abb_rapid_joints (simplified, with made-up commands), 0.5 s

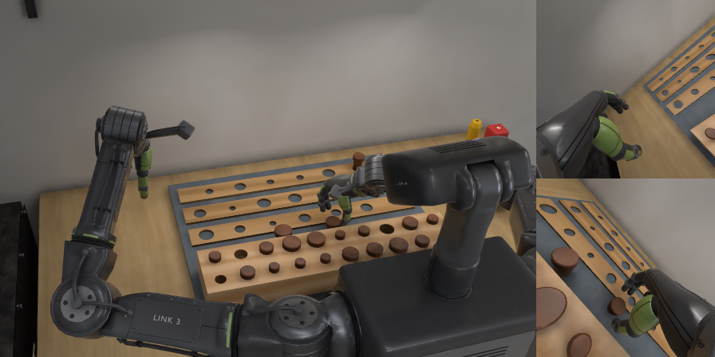R joints 80 31 -85 104 -131 71 -119, 531 -45 66, 2 1 -100, 96 29 3, 54, tips 15 12 124, 23 81 125, 6 81 125, -10 40 66, -21 39 59. L joints 87 69 -52 96 79 -88 18, 501 394 281, 3 0 -100, -100 9 -3, 71, tips 15 -4 124, 23 -89 125, 6 -90 125, -10 -40 66, -22 -39 59. Torso joints 402. Base. Camera -486 434 1035, 75 -23 -61, -27 -96 3
T_ROB_R: MoveAbsJ [80.1,30.9,-85.0,103.5,-131.2,70.6,-119.3], v10, fine, tool0;
T_ROB_R: g_MoveTo 53.8;
T_ROB_R: Set_thumb [14.8,12.0,124.1];
T_ROB_R: Set_index [23.5,80.8,125.1];
T_ROB_R: Set_middle [6.1,80.9,125.0];
T_ROB_R: Set_ring [-9.9,40.1,66.0];
T_ROB_R: Set_little [-21.3,39.4,59.3];
T_ROB_L: MoveAbsJ [87.1,69.4,-52.4,96.2,79.3,-88.0,17.9], v10, fine, tool0;
T_ROB_L: g_MoveTo 70.9;
T_ROB_L: Set_thumb [15.4,-3.6,124.2];
T_ROB_L: Set_index [23.4,-89.4,125.3];
T_ROB_L: Set_middle [6.3,-89.5,125.3];
T_ROB_L: Set_ring [-9.9,-40.0,66.1];
T_ROB_L: Set_little [-21.8,-39.4,59.1];
Set_torso [401.7];
Set_base [0.0,0.0,0.0];

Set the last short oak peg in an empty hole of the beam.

T_ROB_R: MoveAbsJ [78.4,30.8,-86.0,102.9,-133.4,69.1,-118.6], v30, fine, tool0;
T_ROB_R: g_MoveTo 34.0;
T_ROB_R: Set_thumb [14.8,24.0,124.1];
T_ROB_R: Set_index [23.5,68.8,125.1];
T_ROB_R: Set_middle [6.1,68.9,125.0];
T_ROB_R: Set_ring [-10.0,40.0,65.9];
T_ROB_R: Set_little [-21.0,39.4,59.4];
T_ROB_L: g_MoveTo 71.0;
T_ROB_L: Set_thumb [15.2,-3.9,124.2];
T_ROB_L: Set_index [23.4,-89.6,125.3];
T_ROB_L: Set_middle [6.3,-89.7,125.3];
T_ROB_L: Set_ring [-10.0,-40.0,66.0];
T_ROB_L: Set_little [-21.6,-39.4,59.2];
Set_base [0.1,0.0,0.0];
